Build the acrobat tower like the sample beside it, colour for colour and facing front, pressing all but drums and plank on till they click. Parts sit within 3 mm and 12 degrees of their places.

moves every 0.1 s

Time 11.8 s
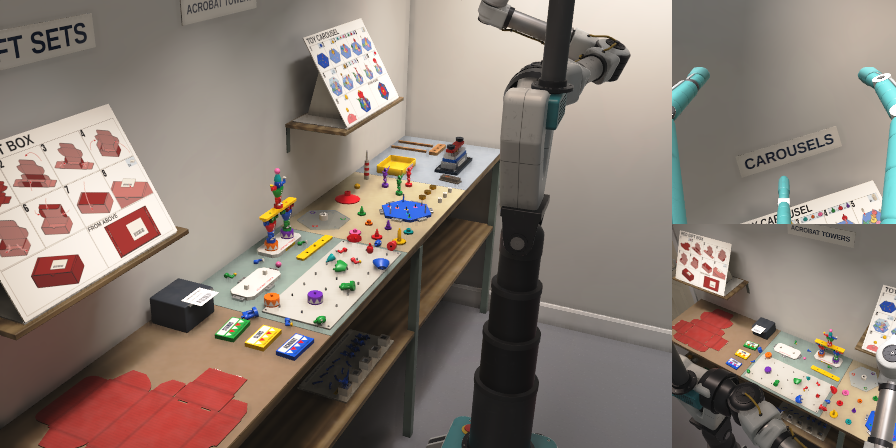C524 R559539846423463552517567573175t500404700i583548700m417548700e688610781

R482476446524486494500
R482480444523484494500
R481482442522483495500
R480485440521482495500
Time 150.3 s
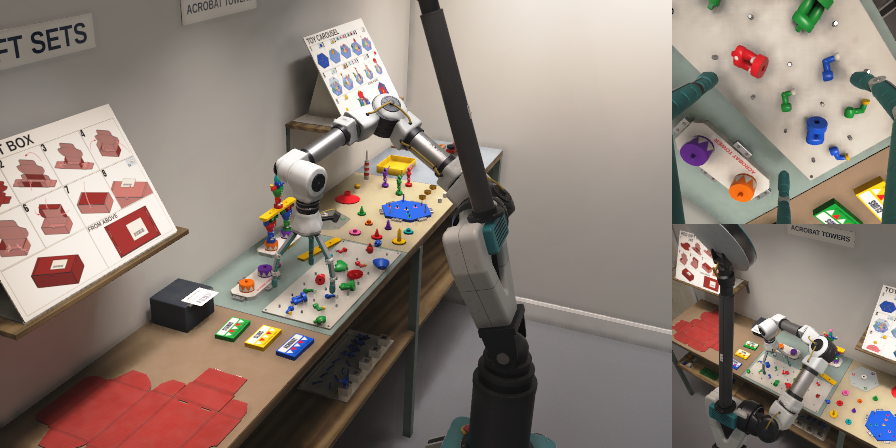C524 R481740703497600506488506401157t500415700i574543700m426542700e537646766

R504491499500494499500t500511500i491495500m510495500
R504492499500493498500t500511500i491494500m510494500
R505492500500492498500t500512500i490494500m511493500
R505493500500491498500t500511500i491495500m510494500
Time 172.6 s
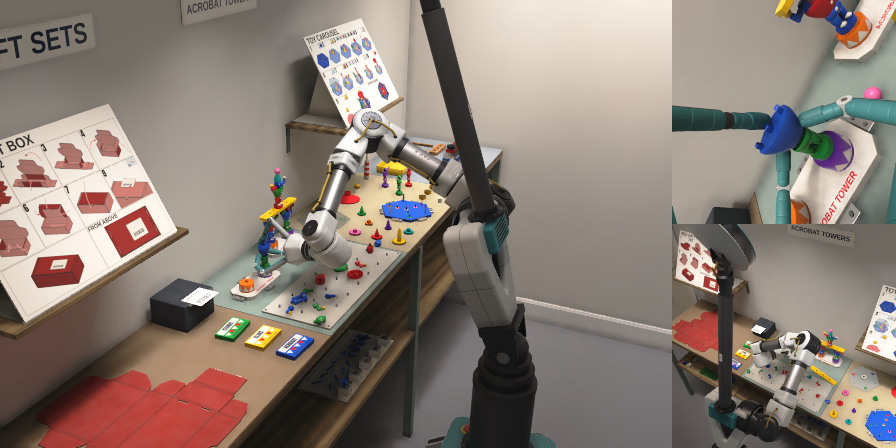C524 R445733732426529561524596484030t500480667i519511667m481510667e524652750

hold
hold
hold
Rt500501500i498499499m503499499
Rt500499500i499500500m501500500
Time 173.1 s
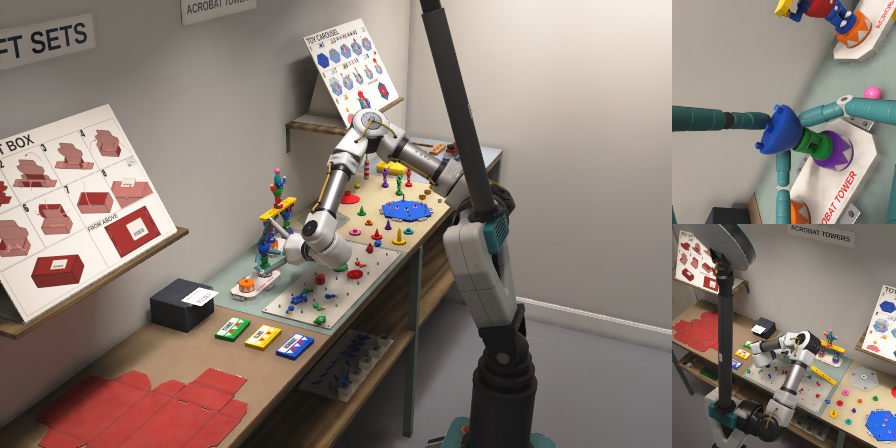C524 R445734732426529561524596484031t500479667i520511667m481510667e524652750

Ri501501500m499500500
Rt500498500i501501500m498501500
Rt500498500i501501500
hold
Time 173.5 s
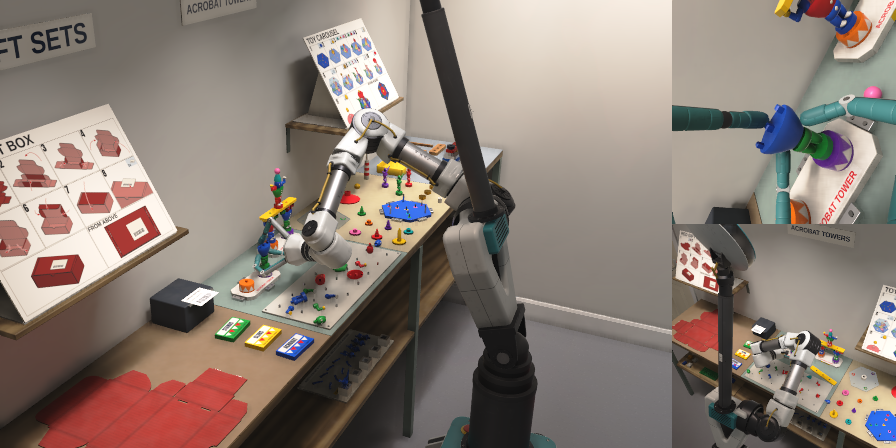C524 R445734732426529561524596484035t500477667i521512668m479511667e524652750

R502498497
R506497494
R510495491
R513494489
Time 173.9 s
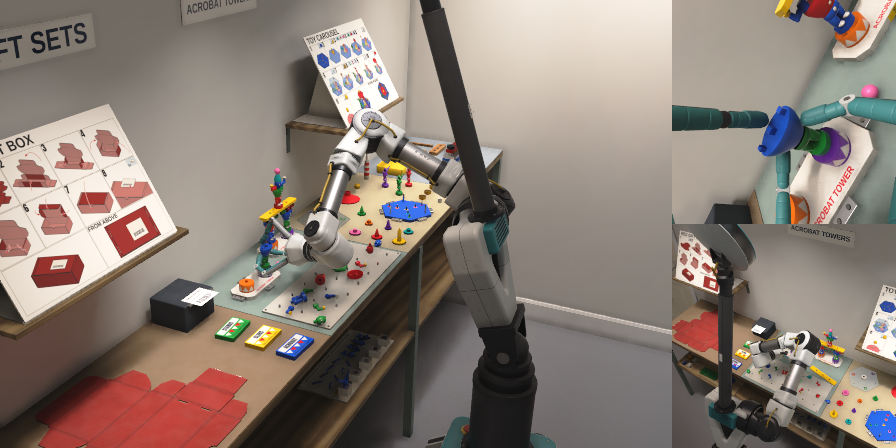C524 R447733730426529561524596484035t500477667i522512668m479511667e524652749

R516493490499500499500
R519494492499499497500
R523495498497499493500t500499500
R527496504496498488500m500501500e518487522
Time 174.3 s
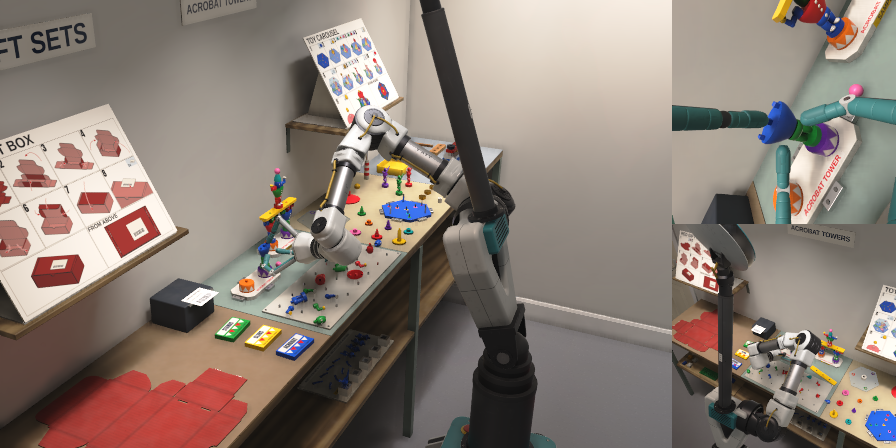C524 R453732729427533559528594482036t500476667i522512668m479512667e525650750

R531498511495498484500t500500501i499500500m501500500
R534499517493497480500t500503499i496498498m504498498
R535500521492496478500t500501500i498499500m502499500
R534500524491495477500t500501500i499499500
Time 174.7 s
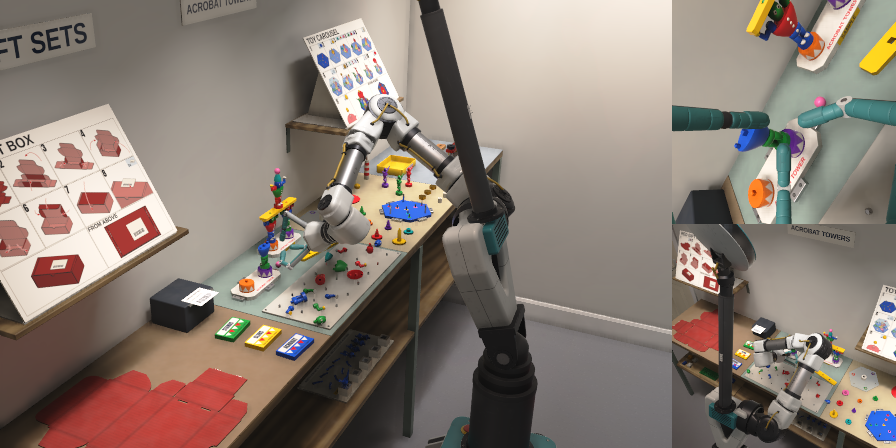C524 R463733734434551554547585477031t500478667i519511667m481511667e534645761

R534502525491494477500t500503499i496498499m503498499
R532502526491494477500t500501500i499500500m501500500e549501555
R532503527490494477500t500502499i497498499m504498499e550506553
R531503527490493477500t500499501i502501501m499501501e551510551
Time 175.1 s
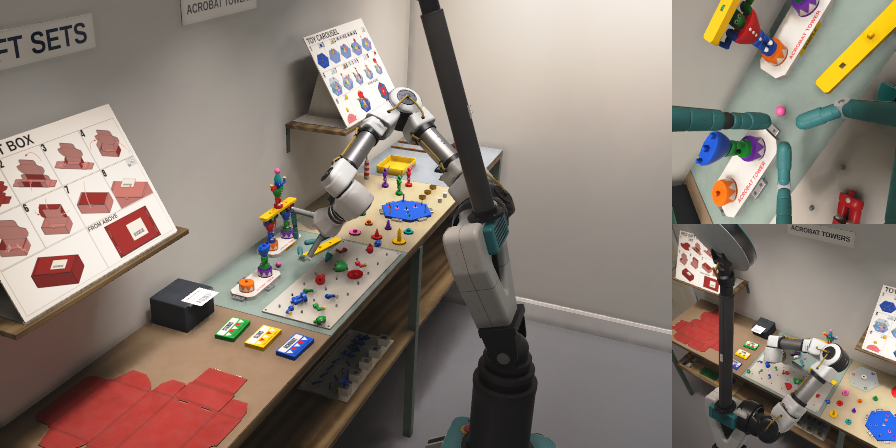C524 R474736741445571544567569473026t500480666i517510666m484509666e548645778

R530503528489493478500
R530504528489492478500i502501501
R530505528489492478500
R530506528489491478500
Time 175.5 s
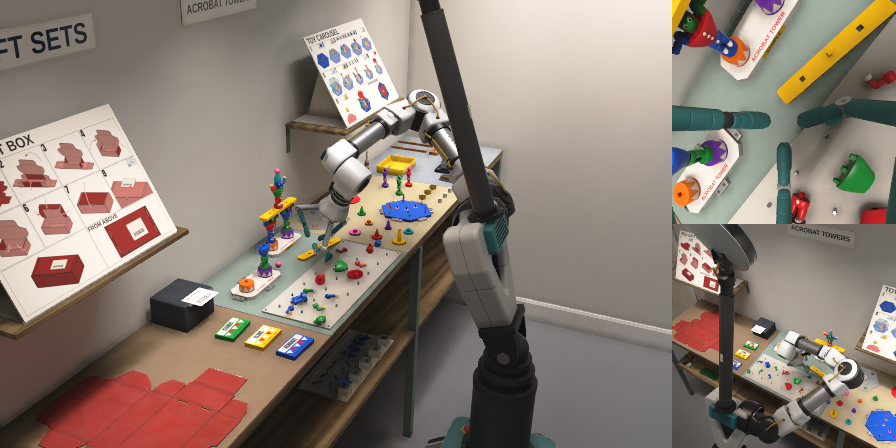C524 R484738749461586532583548473029t500479667i519511667m482511667e563650792

R530506529488491479500
R529508529488491479500
R529509530487491480500e534527524
R529511529487491480500
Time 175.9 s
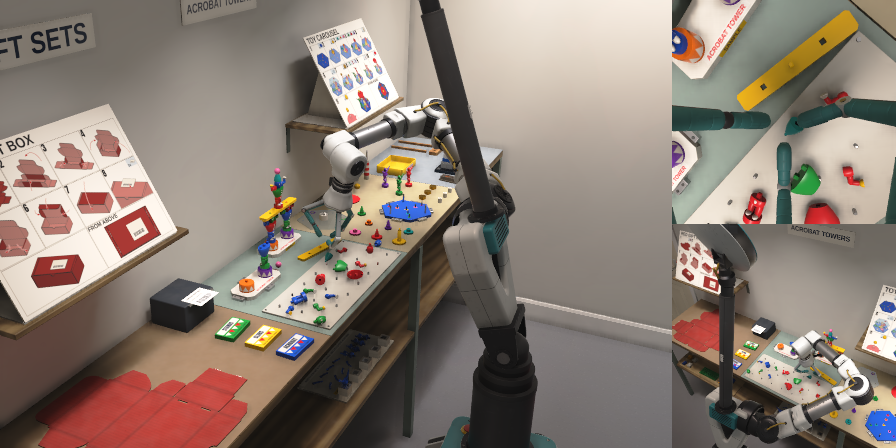C524 R494742758478596517594525476029t500479667i519511667m482511667e575658802

R528512528487491481500
R526514525488492483500
R521515521490493486500
R516516515493495490500
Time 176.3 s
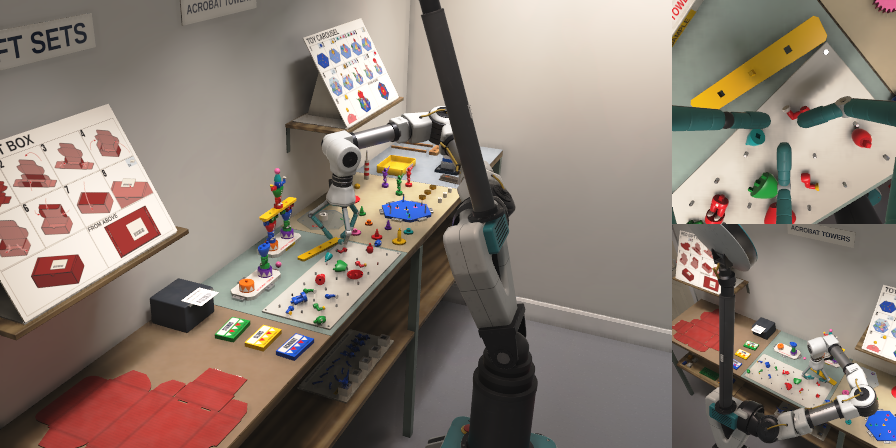C524 R502747765495600503598506482029t500479667i519511667m482511667e583665806

R511514510495496493500
hold
hold
hold
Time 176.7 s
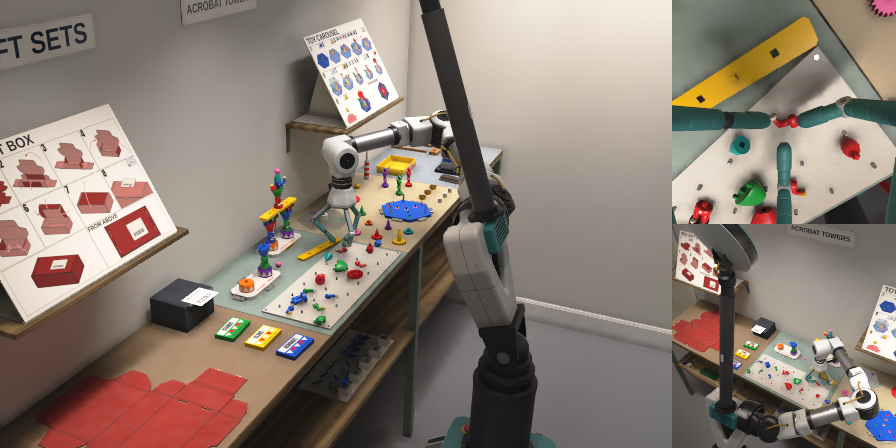C524 R505750766499600500599500485029t500479667i519511667m482511667e584668808

hold
hold
R500507499501500500500
R500515498
R501521498
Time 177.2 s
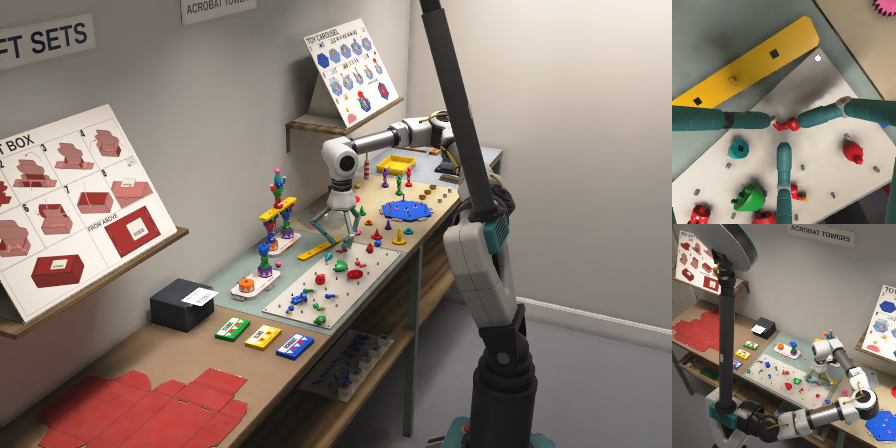C524 R505752766499600500599501485029t500479667i519511667m482511667e583669808

R501521498501500500500
R501515499
hold
hold
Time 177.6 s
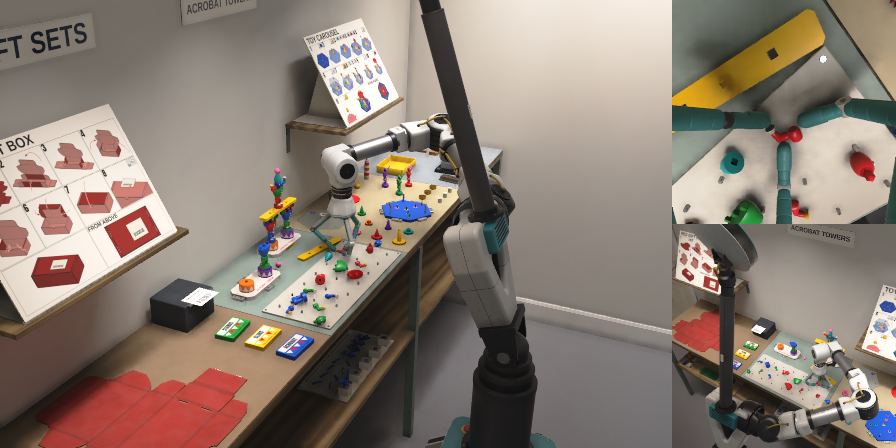C524 R505757767499600501599501485029t500479667i519511667m482511667e582671808

Rt500502500i498499500m502499500
Rt500504500i496498500m504498500
Ri496498500
Rt500504501i496498500m504498500
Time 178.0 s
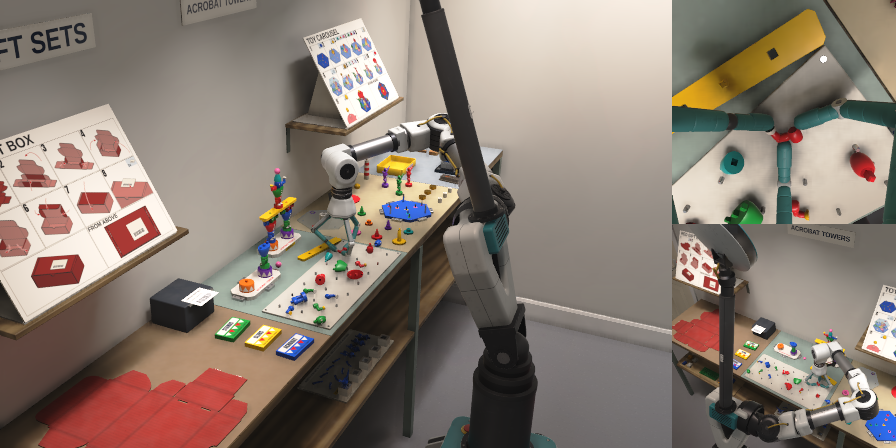C524 R505757766499600501599501485022t500482667i515509667m485509667e582671808

Rt500499501i499500500m500499500
Rt500501499i497498498m503498498
Rt500503498i496497497m504497497
hold
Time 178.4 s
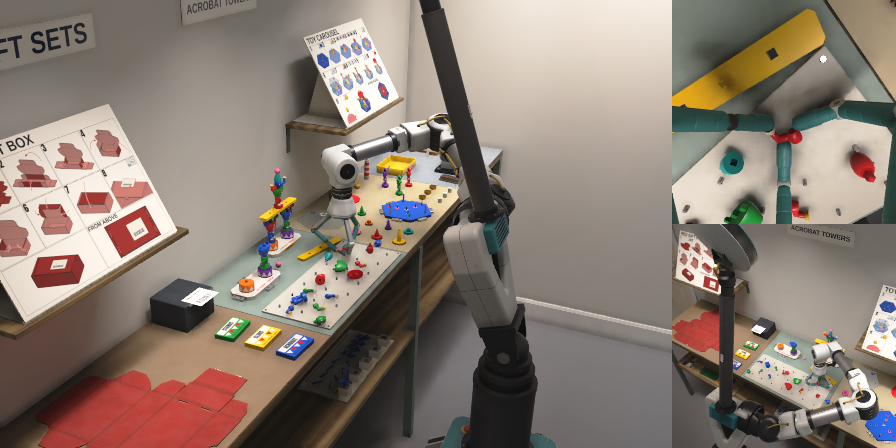C524 R505757767499600501599501485020t500483666i514508666m486508666e582671808

Rm504498499
hold
hold
R500495499t500501500i498500500m503498499
